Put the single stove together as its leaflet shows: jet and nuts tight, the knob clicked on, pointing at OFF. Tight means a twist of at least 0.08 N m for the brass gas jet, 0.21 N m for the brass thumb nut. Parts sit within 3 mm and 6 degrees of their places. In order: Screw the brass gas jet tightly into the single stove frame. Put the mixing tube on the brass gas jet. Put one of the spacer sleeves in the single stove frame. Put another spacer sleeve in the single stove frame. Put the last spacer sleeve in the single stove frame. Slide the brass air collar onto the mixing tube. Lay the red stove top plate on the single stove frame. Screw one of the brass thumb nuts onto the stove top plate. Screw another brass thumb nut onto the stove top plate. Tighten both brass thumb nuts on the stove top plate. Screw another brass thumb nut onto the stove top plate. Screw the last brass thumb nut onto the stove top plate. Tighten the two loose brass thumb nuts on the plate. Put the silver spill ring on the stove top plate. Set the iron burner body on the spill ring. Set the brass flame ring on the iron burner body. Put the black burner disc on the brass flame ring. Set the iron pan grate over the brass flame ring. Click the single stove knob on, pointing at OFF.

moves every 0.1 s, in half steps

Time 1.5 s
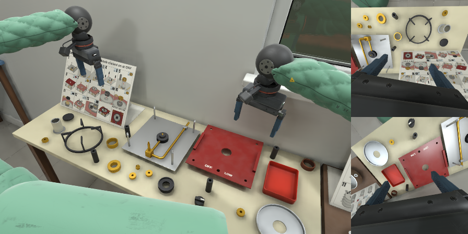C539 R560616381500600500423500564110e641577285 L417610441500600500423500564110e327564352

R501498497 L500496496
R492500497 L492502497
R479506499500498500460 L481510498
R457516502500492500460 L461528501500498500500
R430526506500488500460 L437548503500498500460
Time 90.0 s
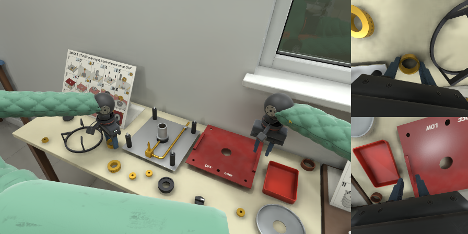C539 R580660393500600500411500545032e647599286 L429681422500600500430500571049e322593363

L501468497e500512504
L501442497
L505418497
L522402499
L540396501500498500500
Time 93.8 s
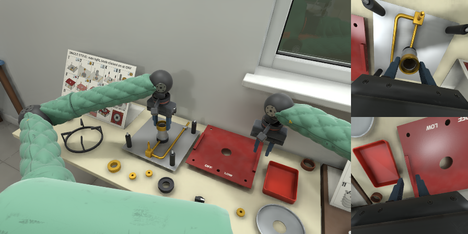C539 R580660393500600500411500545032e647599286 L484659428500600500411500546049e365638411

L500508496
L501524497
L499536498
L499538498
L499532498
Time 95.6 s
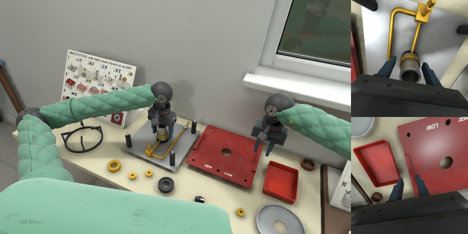C539 R581660393500600500411500545032e647599285 L485671427500600500411500546068e362640409

R513498490 L513498490 B498509500
R518498487 L521498488 B498511500
R525498486 L525498486 B497513500
R526498485 L526498485 B496514500
R525496484 L525496484 B496514500
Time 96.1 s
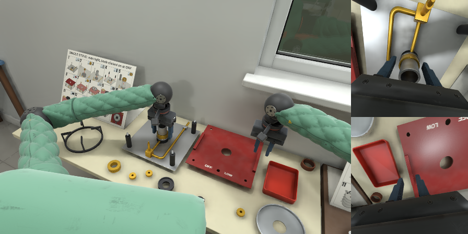C539 R581660394500600500411500545032e644600284 L484671428500600500411500546068e362643415

R524496485 L525496484 B497513500
R522496485 L523496487 B497512500
R519498489 L519496489 B498510500
R514498491 L512496492e519508509 B498508500
R506498495 L506496495e511502506
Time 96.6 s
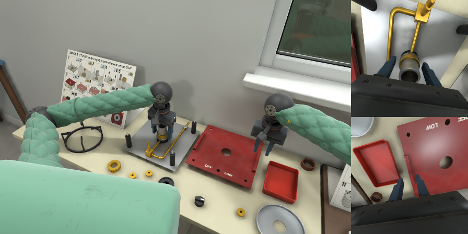C539 R581659394500600500411500545032e641600282 L485671428500600500411500546068e363646420

R502496495
R502496495 L504496494 B500501500
R505498496 L505498496 B500502500
R505498496 L505498496 B499503500
R506496495 L506496495 B499504500
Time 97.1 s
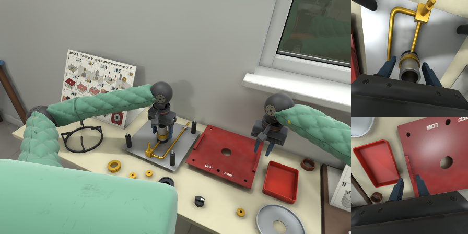C539 R581660394500600500411500545032e640600282 L485671427500600500411500546068e363646421

R507496492 L508496494 B499504500
R510498493 L510496493 B499505500
R514498491 L514496491 B498507500
R514496491 L514496491 B498508500
R513496490 L513498490 B498508500
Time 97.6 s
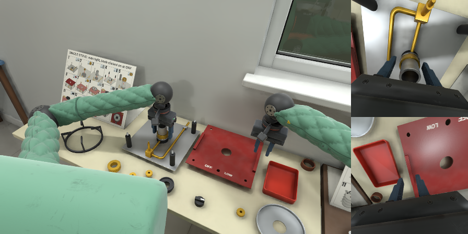C539 R581659394500600500411500545032e638601281 L485671428500600500411500546068e363648424

R515498489e501500497 L515496489 B498508500
R519498489 L519496489 B498509500
R519496489 L519496489 B498510500
R519496489 L517498490 B497510500
R517496490 L517498490 B497510500
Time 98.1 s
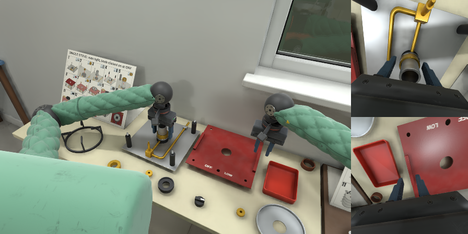C539 R581660393500600500411500545032e635600279 L485671428500600500411500546068e364650428

R518496487 L518496487 B498510500
R520498486 L520496486 B498511500
R521498488 L521496488 B497511500
R519498489 L519496489 B497510500
R518496487 L519496489 B497510500
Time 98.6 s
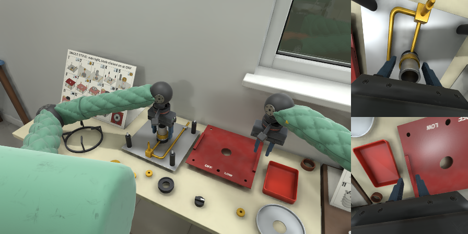C539 R581660393500600500411500545032e632601277 L484671427500600500411500546068e365653433

R518496487 L519496489 B498510500
R517498490 L517498490 B498510500
R516498492 L515498491 B498509500
R515498491 L515498489 B498508500
R513496490 L515496489 B498507500
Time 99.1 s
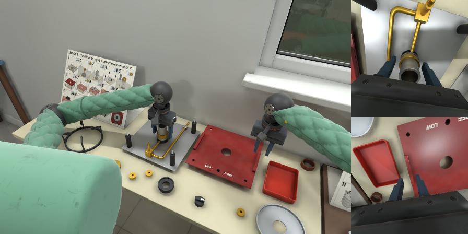C539 R581660394500600500411500545032e629601276 L485671428500600500411500546068e366655437

R511498490 L512496492 B498507500
R510496493 L510496493 B498506500
R508498494 L510498493 B499505500
R508498494 L508496494 B499504500
R508498494 L506496495 B499503500
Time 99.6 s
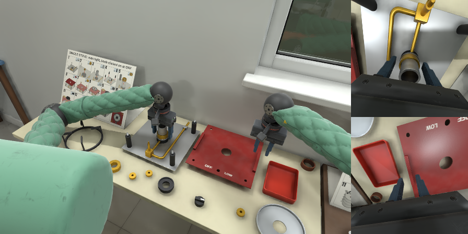C539 R580659394500600500411500545032e627602275 L485671428500600500411500546068e366656439

B499503500
L503496496
hold
R503498496
hold
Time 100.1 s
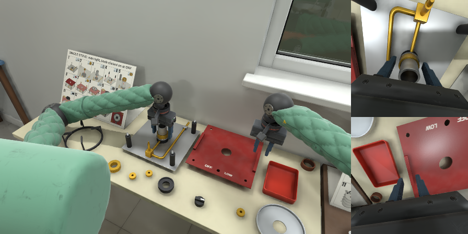C539 R580660394500600500411500545032e626602275 L484671428500600500411500546068e366656439

L502496495 B500501500
R501496497 L502496495
R503496496 L503498496 B500502500
R505498496 L505498496 B500502500
R504498494 L505496496 B499503500
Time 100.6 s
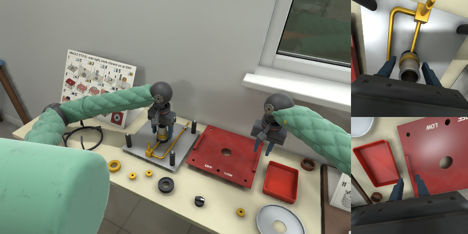C539 R581660394500600500411500545032e626602275 L485671428500600500411500546068e366656440

R506498493 L506496495 B499503500
R506496493 L505496496 B499503500
R506496495 L506496495 B499503500
R506498495 L508496494 B499504500
R506498495 L508498494 B499504500
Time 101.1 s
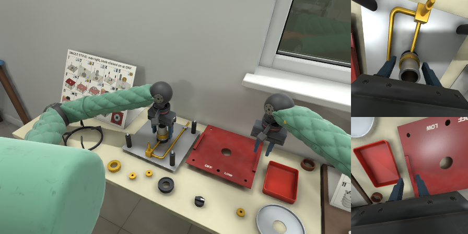C539 R581659393500600500411500545032e624602274 L485671428500600500411500546068e367657441

R506498495 L506498495 B499504500
R508496494 L507496492 B499504500
R510496493e499500503 L507496492 B499505500
R510498493 L510496493 B499505500
R508496494 L508498494 B499505500
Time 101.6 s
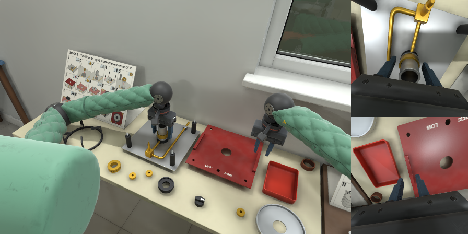C539 R581660394500600500411500545032e622601274 L485671428500600500411500546068e367657442

R509496491 L510498493 B499505500
R509498491 L509498491 B499505500
R510498493 L509498491 B499505500
R511498495 L510498493 B498505499
R509498496 L511498495 B498505499
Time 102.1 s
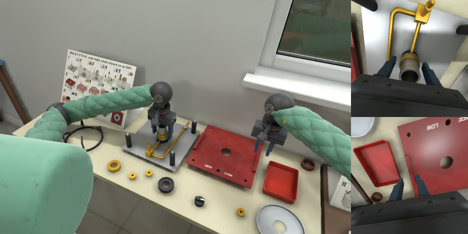C539 R581659393500600500411500545032e621602273 L485670427500600500411500546068e368658444

R508498494 L510498493 B499506500
R508498494 L509500496 B499506500
R507498497 L509500496 B499505500
R506496495 L510500493 B499505500
R507496497 L508500494 B499505500
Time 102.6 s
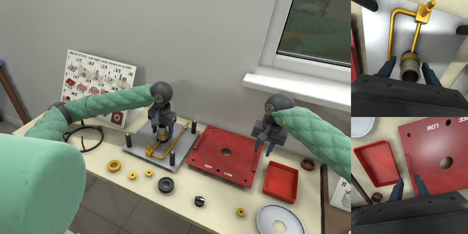C539 R581659393500600501411499545032e618602273 L485670427500600500411500546068e368659446

R507498497 L509500496 B499505500
R505498497 L507500497 B499505500
R505496497 L507500497 B499505500
R507496497 L507500497 B499505500
R505496497 L506500495 B499505500
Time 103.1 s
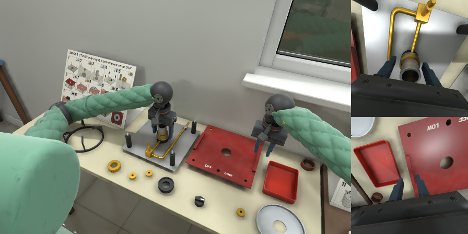C539 R581660393500600501411499545032e616603272 L485670428500600501411500546068e369660448

R504496498 L506500495 B499504500
R504496498 L506500495 B499504500
R505496497 L506500495 B499504500
R504498498 L505500496 B499503499
R504498498 L505500496 B499503499
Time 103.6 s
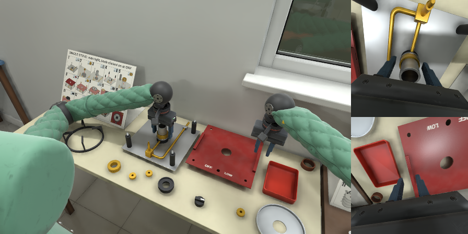C539 R581660393500600500411499545032e615603272 L485670427500600501411500546068e369660449

R504498498 L505500496 B499503500
R502496499 L505500497 B499502500
R500496500 B499502500
R500496500 L503502496
R500496500 L501502497 B500502500
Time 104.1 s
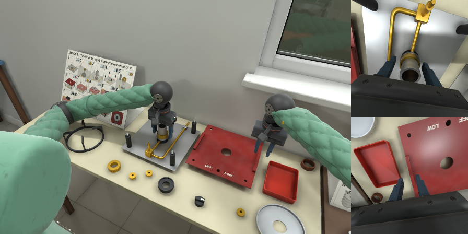C539 R581660393500600501411499545032e614603272 L485670427500600501411500546068e369660449

R500496500
L499502498
hold
R500498500 L500502496 B500501500
R502498499 L504502494 B499502500
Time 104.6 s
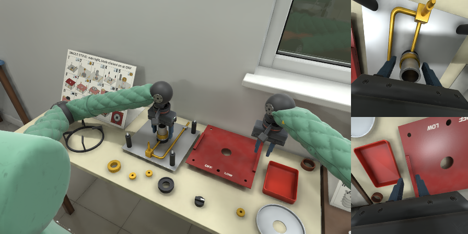C539 R581660393500600501411499545032e613603272 L485670427500600501411500546068e369661450

R505498497 L508502494 B499504500
R509496496 L510502493 B499506500
R495498503 L495500503500500500500 B500498500
hold
R496500502
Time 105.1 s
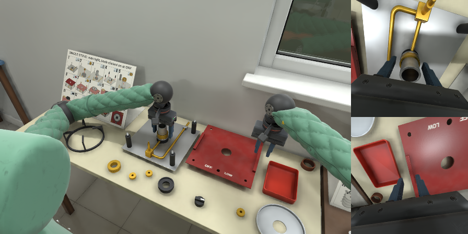C539 R581660393499600500411499545032e613603271 L485670428500600501411499545068e369660450

hold
hold
hold
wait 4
L498498501500500500500
hold
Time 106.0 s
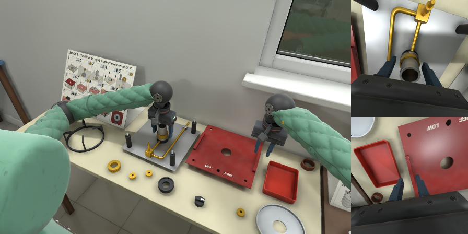C539 R581660393500600500411499545032e613603271 L485669428500600501411499546068e369660450

L497500499
hold
hold
L498498501e504494503
Le503482505
Le496476506
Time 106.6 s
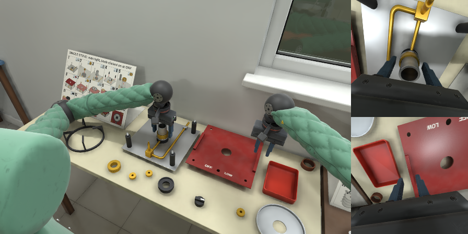C539 R581660394500600500411500545032e613603271 L485670429500600501411499546068e369658451

Le494478505
L497496495
hold
hold
hold
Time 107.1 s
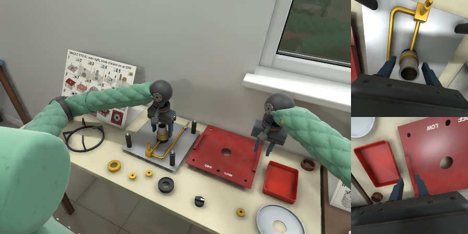C539 R581659393500600500411500545032e613603271 L484669428500600501411500546068e368655451

L499496498e501498502
Le496474506
Le493456510
Le493450510
Le491452509
